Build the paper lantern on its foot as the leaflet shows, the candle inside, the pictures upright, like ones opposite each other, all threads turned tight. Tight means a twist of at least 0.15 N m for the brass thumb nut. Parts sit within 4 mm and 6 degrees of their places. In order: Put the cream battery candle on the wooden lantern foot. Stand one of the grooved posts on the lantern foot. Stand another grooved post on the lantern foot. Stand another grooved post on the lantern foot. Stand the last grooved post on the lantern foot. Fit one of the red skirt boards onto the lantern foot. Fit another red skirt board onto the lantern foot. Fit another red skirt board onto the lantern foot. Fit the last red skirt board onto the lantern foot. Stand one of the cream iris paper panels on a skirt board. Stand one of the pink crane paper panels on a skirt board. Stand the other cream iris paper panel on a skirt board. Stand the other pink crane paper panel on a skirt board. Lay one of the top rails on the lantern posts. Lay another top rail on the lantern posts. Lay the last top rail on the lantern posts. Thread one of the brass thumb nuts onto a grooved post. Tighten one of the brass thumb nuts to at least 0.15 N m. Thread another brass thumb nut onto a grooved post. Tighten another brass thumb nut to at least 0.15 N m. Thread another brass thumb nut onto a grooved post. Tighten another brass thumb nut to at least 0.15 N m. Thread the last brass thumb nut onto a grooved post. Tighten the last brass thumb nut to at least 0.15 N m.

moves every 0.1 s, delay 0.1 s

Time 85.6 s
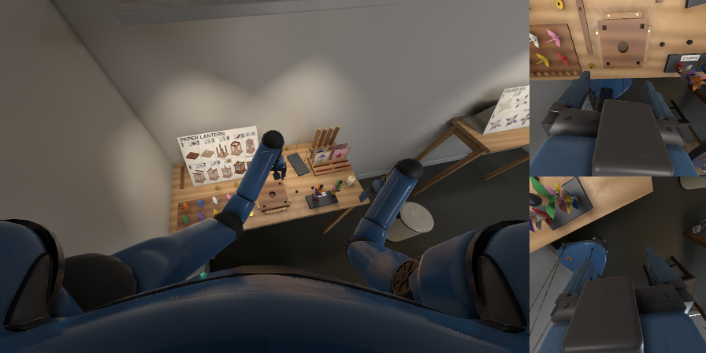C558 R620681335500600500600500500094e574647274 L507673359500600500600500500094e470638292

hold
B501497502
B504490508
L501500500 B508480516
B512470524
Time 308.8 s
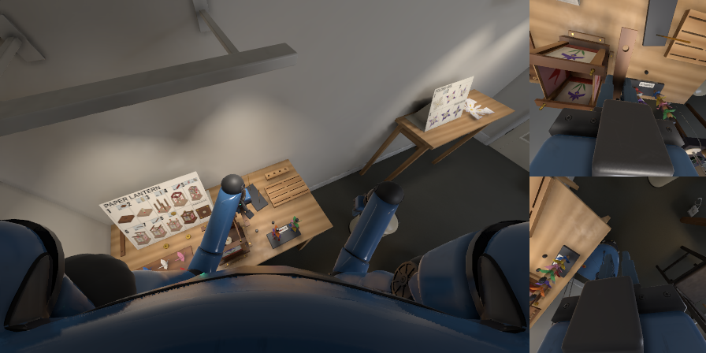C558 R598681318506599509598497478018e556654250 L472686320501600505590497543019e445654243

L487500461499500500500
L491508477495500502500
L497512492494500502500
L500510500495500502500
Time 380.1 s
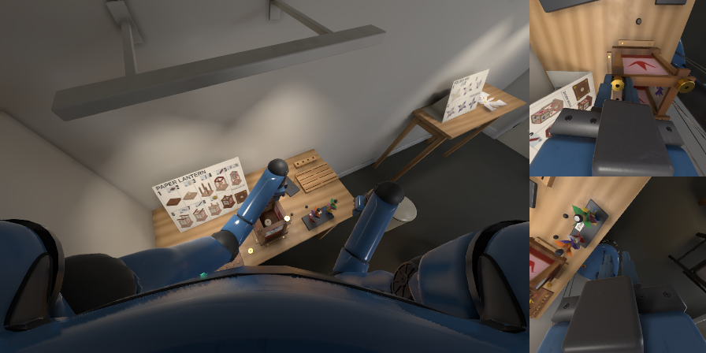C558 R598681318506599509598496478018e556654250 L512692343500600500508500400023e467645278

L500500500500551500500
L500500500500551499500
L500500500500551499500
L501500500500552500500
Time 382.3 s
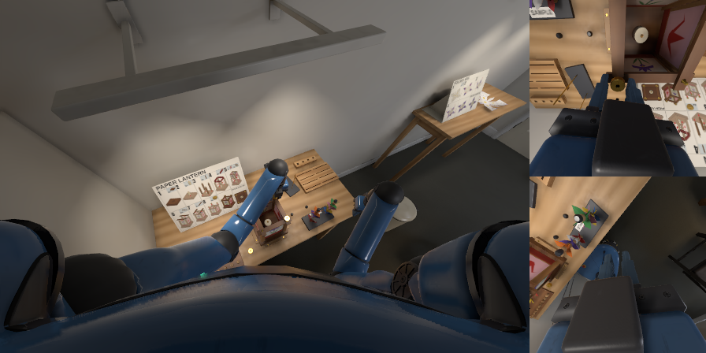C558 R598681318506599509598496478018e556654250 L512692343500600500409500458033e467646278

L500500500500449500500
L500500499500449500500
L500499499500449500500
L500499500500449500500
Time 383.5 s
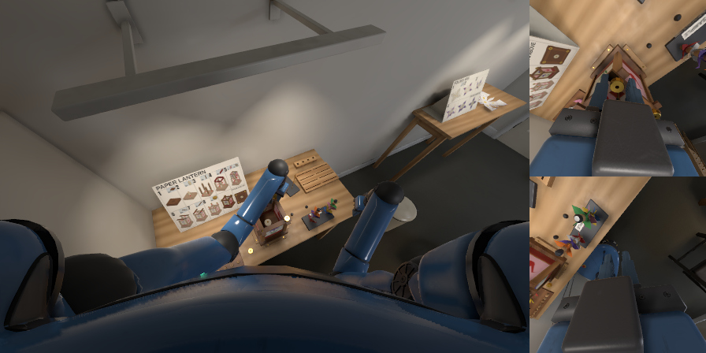C558 R598681318506599509598496478018e556654250 L512692343500600500594500466033e467646278

L500500500500448499500
L500500499500448500500
L500499499500449500500
L500500500500449500500
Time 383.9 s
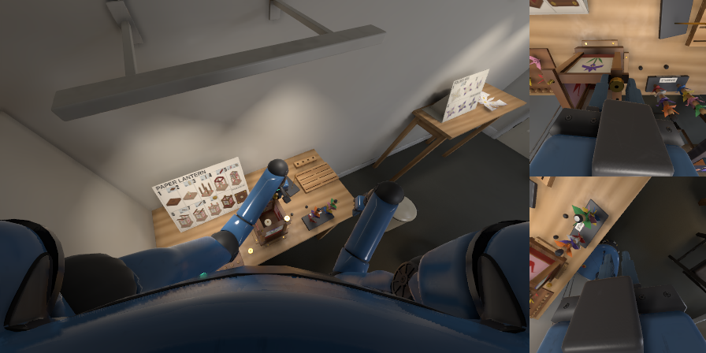C558 R598681318506599509598496478018e556654250 L512692343500600500590500543033e467646278

L500500500500449500500
L500500500500449500500
L500499500500449500500
L499499500500449500500
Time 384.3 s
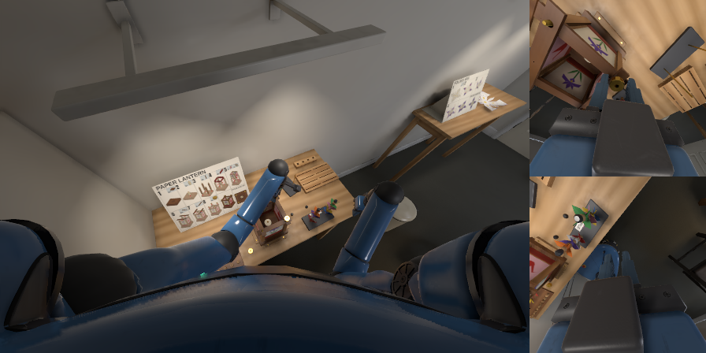C558 R598681318506599509598496478018e556654250 L512693343500600500534500594033e468645278

L499500500500449499500
L500500500500452500500
L500500500500470500500
hold
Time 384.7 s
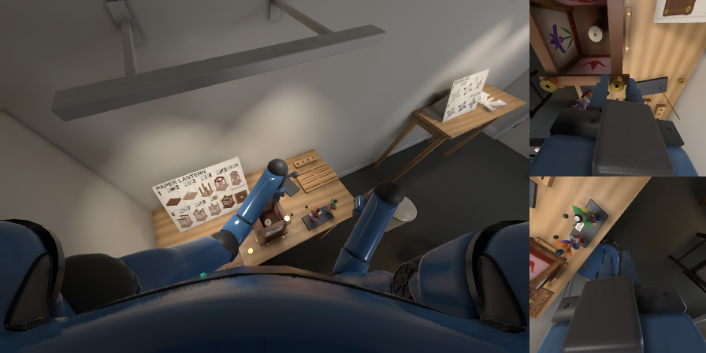C558 R598681318506599509598496478018e556654250 L512692343500600500464500593033e467645278

L500500499500499500500
L500499499500500500467
hold
L500500500
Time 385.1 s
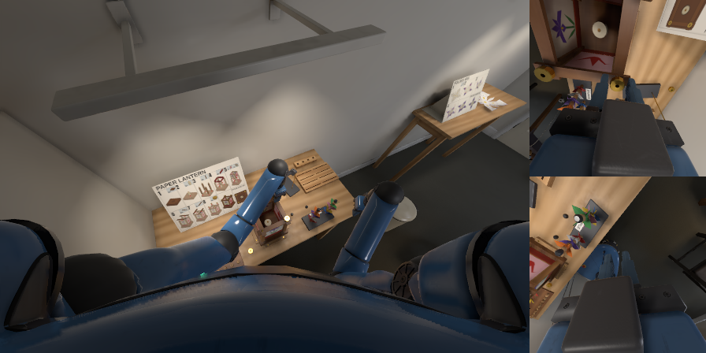C558 R598681318506599509598497478018e556654250 L512692343500600500460500592033e467646278

hold
hold
hold
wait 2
L500500500500522500500
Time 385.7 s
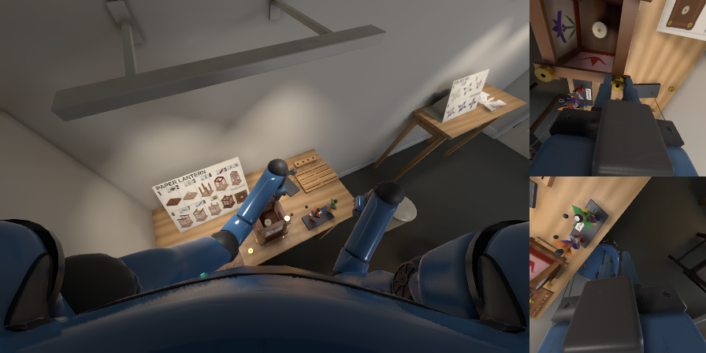C558 R598681318506599509598496478018e556654250 L512692343500600500460500592023e467646278

L500500500500544500500
L500500500500551500500
L500500500500551500500
L500500500500551500500
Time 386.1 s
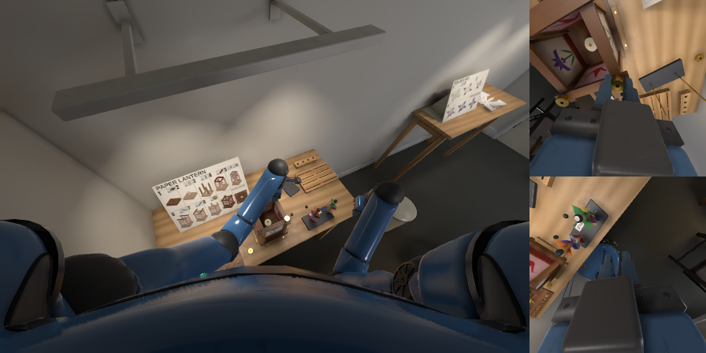C558 R598681318506599509598496478018e556654250 L512692343500600499531501595023e468645278

L500500500500551499500
L500500500500551499500
L500500500501551499500
L501500500501552500500
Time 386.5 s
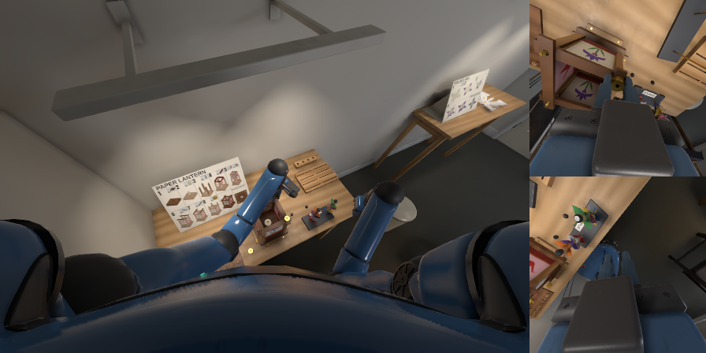C558 R598681318506599509598496478018e556654250 L512692343500600500589500546023e467646278

L501500500500552500500
L500500500500551500500
L500500500500551499500
L500500500500551499500
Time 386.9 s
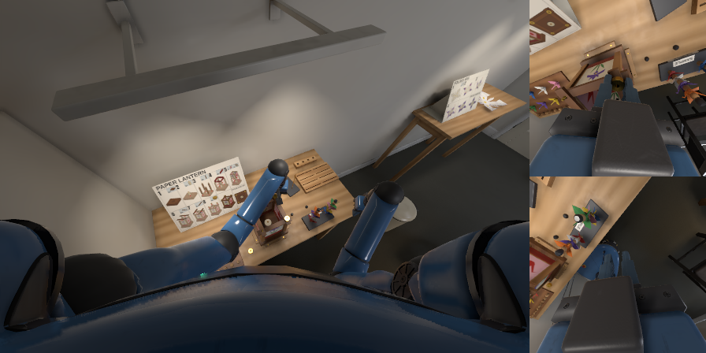C558 R598681318506599509598496478018e556654250 L512692343500600500595500470023e467646278

L501500500500551499500
L501500500500552500500
L501500500500552500500
L500500500500551500500
